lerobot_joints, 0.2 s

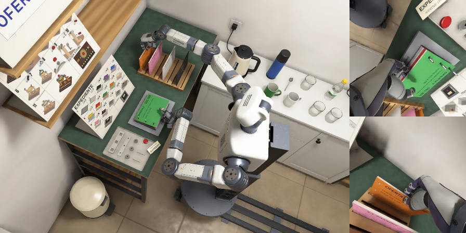R joints 67 57 -61 43 78 -51 -6, 660 -621 149, 0 0 -100, 98 -21 0, 0, tips 15 40 124, 23 53 125, 7 54 125, -9 40 61, -21 39 55. L joints 54 -4 -90 91 23 -76 -116, 470 -214 75, 79 -52 -31, 26 -16 95, 38, tips 15 -20 124, 23 -71 125, 5 -74 122, -10 -41 65, -21 -39 59. Torso joints 777. Camera 398 645 1703, -1 -46 -89, -98 -17 10
{"right_j1.pos": 67.3, "right_j2.pos": 57.4, "right_j3.pos": -61.0, "right_j4.pos": 43.3, "right_j5.pos": 78.4, "right_j6.pos": -50.8, "right_j7.pos": -6.2, "right_grip.pos": 0, "right_thumb_x.pos": 14.8, "right_thumb_y.pos": 40.1, "right_thumb_z.pos": 123.8, "right_index_x.pos": 22.8, "right_index_y.pos": 53.5, "right_index_z.pos": 125.3, "right_middle_x.pos": 6.6, "right_middle_y.pos": 53.6, "right_middle_z.pos": 124.6, "right_ring_x.pos": -9.4, "right_ring_y.pos": 39.7, "right_ring_z.pos": 60.9, "right_little_x.pos": -20.6, "right_little_y.pos": 39.2, "right_little_z.pos": 55.0, "left_j1.pos": 54.0, "left_j2.pos": -4.5, "left_j3.pos": -90.0, "left_j4.pos": 90.6, "left_j5.pos": 23.4, "left_j6.pos": -76.1, "left_j7.pos": -115.9, "left_grip.pos": 39, "left_thumb_x.pos": 15.0, "left_thumb_y.pos": -19.8, "left_thumb_z.pos": 123.9, "left_index_x.pos": 23.2, "left_index_y.pos": -70.8, "left_index_z.pos": 124.6, "left_middle_x.pos": 4.9, "left_middle_y.pos": -74.4, "left_middle_z.pos": 121.9, "left_ring_x.pos": -9.8, "left_ring_y.pos": -40.9, "left_ring_z.pos": 64.8, "left_little_x.pos": -21.2, "left_little_y.pos": -39.3, "left_little_z.pos": 59.1, "t1.pos": 777.3}

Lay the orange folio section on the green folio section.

{"right_j1.pos": 67.7, "right_j2.pos": 57.0, "right_j3.pos": -61.0, "right_j4.pos": 42.4, "right_j5.pos": 78.4, "right_j6.pos": -51.0, "right_j7.pos": -6.7, "right_grip.pos": 0, "right_thumb_x.pos": 21.6, "right_thumb_y.pos": 80.3, "right_thumb_z.pos": 98.2, "right_index_x.pos": 18.5, "right_index_y.pos": 30.7, "right_index_z.pos": 113.4, "right_middle_x.pos": 4.2, "right_middle_y.pos": 33.8, "right_middle_z.pos": 112.6, "right_ring_x.pos": -9.4, "right_ring_y.pos": 39.7, "right_ring_z.pos": 58.7, "right_little_x.pos": -20.4, "right_little_y.pos": 39.1, "right_little_z.pos": 53.5, "left_j1.pos": 53.8, "left_j2.pos": -4.4, "left_j3.pos": -90.4, "left_j4.pos": 90.6, "left_j5.pos": 23.0, "left_j6.pos": -76.0, "left_j7.pos": -115.6, "left_grip.pos": 53, "left_thumb_x.pos": 15.0, "left_thumb_y.pos": -20.1, "left_thumb_z.pos": 123.8, "left_index_x.pos": 25.0, "left_index_y.pos": -81.6, "left_index_z.pos": 125.5, "left_middle_x.pos": 4.1, "left_middle_y.pos": -89.8, "left_middle_z.pos": 126.3, "left_ring_x.pos": -9.8, "left_ring_y.pos": -39.9, "left_ring_z.pos": 65.8, "left_little_x.pos": -21.4, "left_little_y.pos": -38.9, "left_little_z.pos": 59.9, "t1.pos": 776.8}
